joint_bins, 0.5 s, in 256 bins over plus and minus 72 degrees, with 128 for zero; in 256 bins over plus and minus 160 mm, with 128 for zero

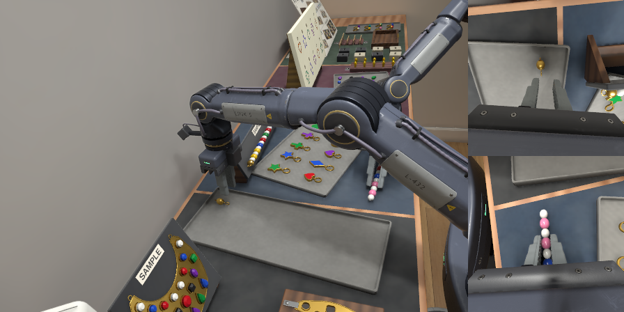R joints 37 35 57 125 -25 34 -57, 350 -47 856, -2 57 -82, 100 4 0, 15. L joints -16 62 -19 38 -3 84 8, 655 138 897, -1 -1 -100, 2 -100 1, 23. Torso joints 426. Base. Camera 205 719 1440, 49 -69 -53, -85 -50 -14

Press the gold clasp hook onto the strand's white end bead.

128 128 128 128 128 128 128 0 132 137 127 108 129 138 134 54 128 128 128 128
